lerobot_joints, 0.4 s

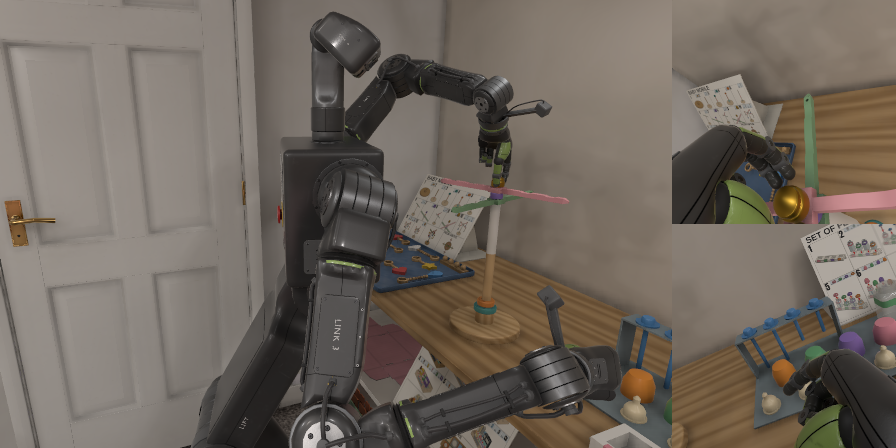R joints -17 29 23 120 81 -57 23, 398 -256 970, 19 85 -49, 98 -19 4, 47, tips 15 4 125, 16 89 126, 6 43 74, -10 40 66, -21 39 60. L joints 138 25 -118 105 99 -96 120, 460 156 1200, 0 0 -100, -58 -81 0, 38, tips 15 -20 124, 24 -73 125, 6 -73 125, -10 -41 66, -22 -40 60. Torso joints 474. Base. Camera -79 -857 1383, 13 95 -27, 99 -14 0
{"right_j1.pos": -17.2, "right_j2.pos": 29.3, "right_j3.pos": 23.0, "right_j4.pos": 120.3, "right_j5.pos": 80.9, "right_j6.pos": -57.2, "right_j7.pos": 23.3, "right_grip.pos": 49, "right_thumb_x.pos": 15.3, "right_thumb_y.pos": 3.9, "right_thumb_z.pos": 124.8, "right_index_x.pos": 15.5, "right_index_y.pos": 89.0, "right_index_z.pos": 125.6, "right_middle_x.pos": 6.3, "right_middle_y.pos": 43.3, "right_middle_z.pos": 74.2, "right_ring_x.pos": -9.8, "right_ring_y.pos": 39.9, "right_ring_z.pos": 66.4, "right_little_x.pos": -21.3, "right_little_y.pos": 39.3, "right_little_z.pos": 60.1, "left_j1.pos": 138.0, "left_j2.pos": 24.7, "left_j3.pos": -118.4, "left_j4.pos": 104.6, "left_j5.pos": 98.8, "left_j6.pos": -96.2, "left_j7.pos": 120.3, "left_grip.pos": 40, "left_thumb_x.pos": 14.9, "left_thumb_y.pos": -20.1, "left_thumb_z.pos": 124.0, "left_index_x.pos": 23.7, "left_index_y.pos": -73.3, "left_index_z.pos": 125.0, "left_middle_x.pos": 6.1, "left_middle_y.pos": -73.4, "left_middle_z.pos": 125.2, "left_ring_x.pos": -9.8, "left_ring_y.pos": -40.5, "left_ring_z.pos": 66.1, "left_little_x.pos": -21.5, "left_little_y.pos": -39.5, "left_little_z.pos": 59.7, "t1.pos": 474.1, "forward.pos": 0.0, "left.pos": 0.0, "turn_left.pos": 0.0}

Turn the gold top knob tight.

{"right_j1.pos": -17.3, "right_j2.pos": 29.3, "right_j3.pos": 23.0, "right_j4.pos": 120.3, "right_j5.pos": 81.0, "right_j6.pos": -57.2, "right_j7.pos": 23.2, "right_grip.pos": 49, "right_thumb_x.pos": 15.5, "right_thumb_y.pos": 4.4, "right_thumb_z.pos": 124.8, "right_index_x.pos": 15.5, "right_index_y.pos": 88.9, "right_index_z.pos": 125.6, "right_middle_x.pos": 6.3, "right_middle_y.pos": 43.2, "right_middle_z.pos": 74.2, "right_ring_x.pos": -9.8, "right_ring_y.pos": 39.9, "right_ring_z.pos": 65.5, "right_little_x.pos": -21.0, "right_little_y.pos": 39.3, "right_little_z.pos": 60.2, "left_j1.pos": 137.9, "left_j2.pos": 24.5, "left_j3.pos": -118.3, "left_j4.pos": 104.5, "left_j5.pos": 98.9, "left_j6.pos": -96.3, "left_j7.pos": 120.5, "left_grip.pos": 40, "left_thumb_x.pos": 15.1, "left_thumb_y.pos": -19.6, "left_thumb_z.pos": 124.0, "left_index_x.pos": 23.7, "left_index_y.pos": -73.1, "left_index_z.pos": 125.0, "left_middle_x.pos": 6.1, "left_middle_y.pos": -74.2, "left_middle_z.pos": 125.2, "left_ring_x.pos": -9.8, "left_ring_y.pos": -40.6, "left_ring_z.pos": 65.9, "left_little_x.pos": -21.4, "left_little_y.pos": -39.5, "left_little_z.pos": 59.8, "t1.pos": 474.1, "forward.pos": 0.0, "left.pos": 0.0, "turn_left.pos": 0.0}
